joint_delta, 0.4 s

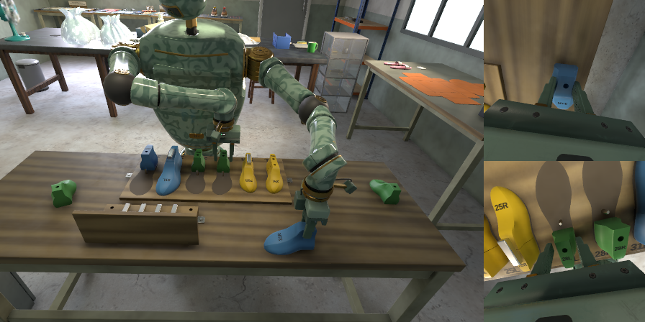R joints 105 -11 -101 98 -120 95 -100, 349 122 69, 0 0 -100, -1 -100 0, 43. L joints 88 35 -66 53 108 -113 -42, 658 355 64, 0 0 -100, 100 -6 0, 32. Torso joints 209. Base. Camera 1116 157 590, -82 3 -57, 1 100 5

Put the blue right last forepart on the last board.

R537538543537519542523500 L539521488575571429628490 B500500500
